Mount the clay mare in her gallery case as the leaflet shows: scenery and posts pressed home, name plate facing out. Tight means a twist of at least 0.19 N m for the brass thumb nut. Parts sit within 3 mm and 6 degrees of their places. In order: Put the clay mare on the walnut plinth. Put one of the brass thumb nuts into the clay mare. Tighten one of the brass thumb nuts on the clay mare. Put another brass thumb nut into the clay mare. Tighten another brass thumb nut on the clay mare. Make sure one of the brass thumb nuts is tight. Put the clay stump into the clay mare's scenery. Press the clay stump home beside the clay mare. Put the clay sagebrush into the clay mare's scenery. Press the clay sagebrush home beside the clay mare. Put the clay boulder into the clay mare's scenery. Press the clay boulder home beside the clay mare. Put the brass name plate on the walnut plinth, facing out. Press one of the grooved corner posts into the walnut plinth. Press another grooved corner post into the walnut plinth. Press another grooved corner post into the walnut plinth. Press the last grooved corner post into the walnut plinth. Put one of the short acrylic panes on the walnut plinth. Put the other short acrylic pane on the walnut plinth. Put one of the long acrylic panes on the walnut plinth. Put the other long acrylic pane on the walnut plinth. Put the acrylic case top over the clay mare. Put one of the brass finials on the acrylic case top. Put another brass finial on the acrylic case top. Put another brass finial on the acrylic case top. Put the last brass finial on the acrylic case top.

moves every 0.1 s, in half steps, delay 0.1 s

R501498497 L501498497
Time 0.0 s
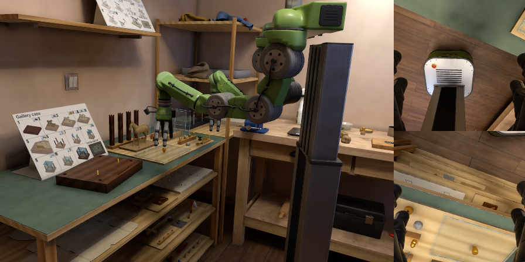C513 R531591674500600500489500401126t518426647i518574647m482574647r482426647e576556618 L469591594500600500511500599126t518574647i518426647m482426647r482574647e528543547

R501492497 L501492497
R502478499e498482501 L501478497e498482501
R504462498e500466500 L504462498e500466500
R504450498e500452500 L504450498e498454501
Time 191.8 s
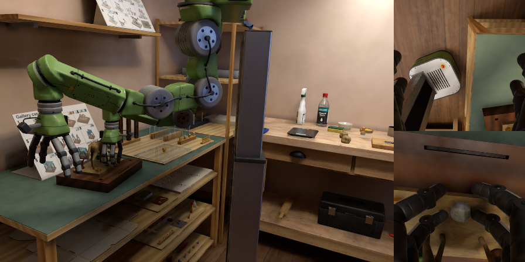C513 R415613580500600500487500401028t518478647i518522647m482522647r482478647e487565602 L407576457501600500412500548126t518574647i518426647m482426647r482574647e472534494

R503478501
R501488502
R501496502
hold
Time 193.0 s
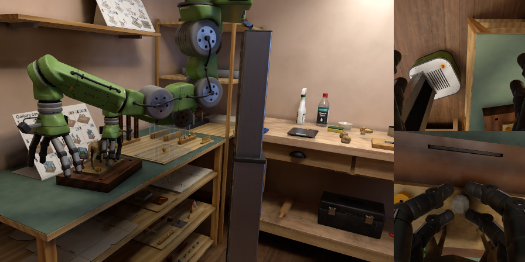C513 R415609580500600500487500401008t518488647i518513647m482513647r482487647e487564602 L407576457501600500412500548126t518574647i518426647m482426647r482574647e472534494

Rt500505500i500495500m500494500r500505500
Rt500505500i500495500m500494500r500505500
Ri500495500m500495500r500505500
Rt500506497i500491496m500491496r500509496
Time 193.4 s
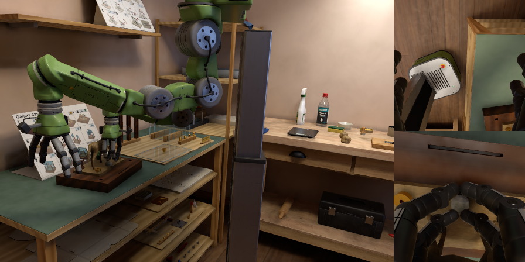C513 R415609580500600500487500401000t518494647i518508647m482507647r482492647e487564602 L407576457501600500412500548126t518574647i518426647m482426647r482574647e472534494

Rt500516492i500477488m500478488r500522488
Rt500513494i500482491m500483491r500517491
Rt500505499i500493498m500494498r500506498
R503500501t500503498i500495498m500496498r500504498
R503504501r500504498
R503508501t500503498i500495497m500496498r500504498
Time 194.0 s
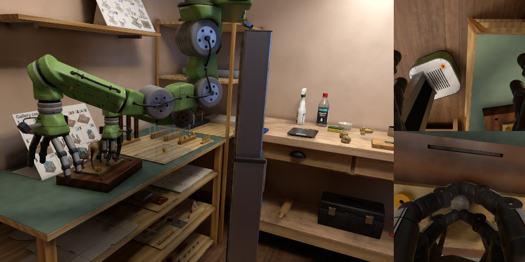C513 R415610580500600500487500401000t518495647i518507647m482506647r482493647e487564602 L407576457501600500412500548126t518574647i518426647m482426647r482574647e472534494

R501510502m500495498r500505498
R501510502
R504512503r500505498
R504514503m500497499
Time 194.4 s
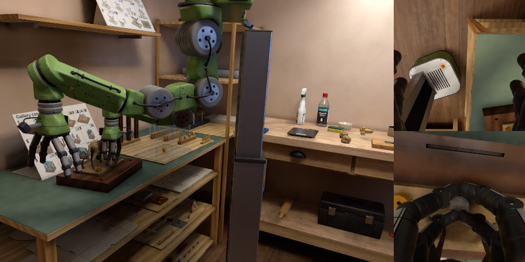C513 R415611580500600500487500401000t518495647i518507647m482504645r482492647e487565602 L407576457500600500412500548126t518574647i518426647m482426647r482574647e472534494

R504516503499500498500m500498499
R504520504m500499500r500506497
R505522506t500503498r500506497
R504522504m500500501
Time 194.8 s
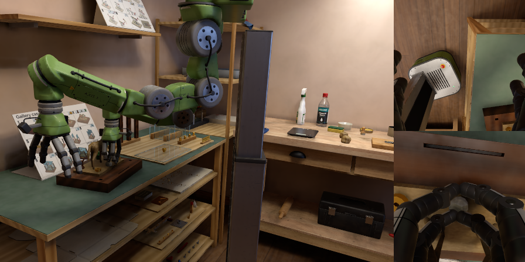C513 R414612579499600500487500401000t518495647i518507647m482502643r482491647e487565602 L408576457500600500412500548126t518574647i518426647m482426647r482574647e472534494

Rm500501501r500506498
R499500503500500500500i500496498r500506498
hold
Rt500503499
